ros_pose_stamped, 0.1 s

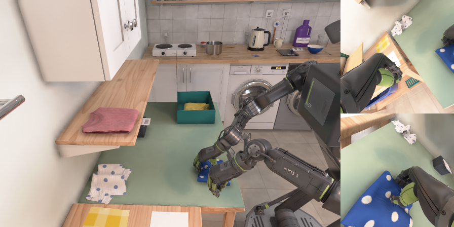R 541 55 836, 1 0 -100, 100 -1 1, 37, tips 15 21 125, 21 73 125, 4 73 125, -13 74 121, -28 76 109. L 519 276 973, 0 1 -100, -100 8 0, 0, tips 15 -42 124, 22 -52 126, 4 -50 125, -13 -51 121, -28 -53 109. Base. Camera 648 851 1625, 6 -86 -51, -100 -5 -3
right_pose: {position: {x: 0.5414, y: 0.0554, z: 0.8364}, orientation: {x: 0.712, y: 0.702, z: 0.002, w: 0.005}}
right_gripper: {position: 0.0375}
right_thumb: {thumb_x: 0.0146, thumb_y: 0.0207, thumb_z: 0.1246}
right_index: {index_x: 0.0212, index_y: 0.0734, index_z: 0.1254}
right_middle: {middle_x: 0.0043, middle_y: 0.0729, middle_z: 0.1253}
right_ring: {ring_x: -0.0126, ring_y: 0.0738, ring_z: 0.1214}
right_little: {little_x: -0.0277, little_y: 0.0756, little_z: 0.1090}
left_pose: {position: {x: 0.5194, y: 0.2757, z: 0.9725}, orientation: {x: -0.680, y: 0.733, z: 0.004, w: 0.002}}
left_gripper: {position: 0.0000}
left_thumb: {thumb_x: 0.0147, thumb_y: -0.0420, thumb_z: 0.1239}
left_index: {index_x: 0.0215, index_y: -0.0516, index_z: 0.1258}
left_middle: {middle_x: 0.0043, middle_y: -0.0498, middle_z: 0.1251}
left_ring: {ring_x: -0.0129, ring_y: -0.0506, ring_z: 0.1212}
left_little: {little_x: -0.0277, little_y: -0.0528, little_z: 0.1092}
base: {forward: 0.0000, left: 0.0000, turn_left: 0.000}

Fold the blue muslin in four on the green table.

right_pose: {position: {x: 0.5411, y: 0.0551, z: 0.8466}, orientation: {x: 0.712, y: 0.702, z: 0.000, w: 0.004}}
right_gripper: {position: 0.0379}
right_thumb: {thumb_x: 0.0149, thumb_y: 0.0205, thumb_z: 0.1250}
right_index: {index_x: 0.0213, index_y: 0.0732, index_z: 0.1254}
right_middle: {middle_x: 0.0043, middle_y: 0.0731, middle_z: 0.1254}
right_ring: {ring_x: -0.0124, ring_y: 0.0741, ring_z: 0.1213}
right_little: {little_x: -0.0273, little_y: 0.0759, little_z: 0.1087}
left_pose: {position: {x: 0.5197, y: 0.2758, z: 0.9724}, orientation: {x: -0.680, y: 0.733, z: 0.004, w: 0.002}}
left_thumb: {thumb_x: 0.0155, thumb_y: -0.0454, thumb_z: 0.1234}
left_index: {index_x: 0.0211, index_y: -0.0483, index_z: 0.1245}
left_middle: {middle_x: 0.0044, middle_y: -0.0494, middle_z: 0.1246}
left_ring: {ring_x: -0.0128, ring_y: -0.0510, ring_z: 0.1216}
left_little: {little_x: -0.0277, little_y: -0.0536, little_z: 0.1092}
base: {forward: -0.0001, left: 0.0000, turn_left: 0.000}
